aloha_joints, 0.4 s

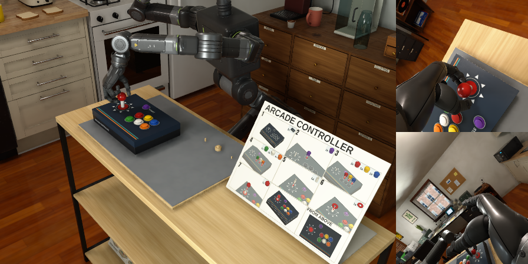R joints 94 52 -25 133 -116 70 -52, 396 -115 468, 34 94 -3, 93 -33 16, 96, tips 15 -12 123, 21 106 124, 4 106 125, -13 107 122, -28 104 102. L joints 121 29 -110 68 106 -76 24, 602 183 119, -37 8 -92, -90 20 38, 38, tips 15 -20 125, 23 -73 125, 6 -73 126, -10 -40 66, -21 -39 59. Torso joints 200. Camera 1039 1645 909, -39 -75 -54, -89 46 0
[2.116, 0.503, -1.925, 1.193, 1.848, -1.333, 0.420, 0.40, 0.015, -0.020, 0.125, 0.023, -0.073, 0.125, 0.006, -0.073, 0.126, -0.010, -0.040, 0.066, -0.021, -0.039, 0.059, 1.647, 0.907, -0.432, 2.317, -2.021, 1.225, -0.914, 1.00, 0.015, -0.012, 0.123, 0.021, 0.106, 0.124, 0.004, 0.106, 0.125, -0.013, 0.107, 0.122, -0.028, 0.104, 0.102, 0.200]

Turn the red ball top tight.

[2.206, 0.447, -2.078, 1.238, 1.828, -1.426, 1.385, 0.40, 0.014, -0.021, 0.125, 0.024, -0.074, 0.125, 0.006, -0.073, 0.125, -0.010, -0.040, 0.065, -0.021, -0.039, 0.059, 1.646, 0.907, -0.432, 2.317, -2.021, 1.225, -0.914, 1.00, 0.015, -0.012, 0.123, 0.021, 0.106, 0.124, 0.004, 0.106, 0.125, -0.013, 0.107, 0.122, -0.028, 0.104, 0.102, 0.200]
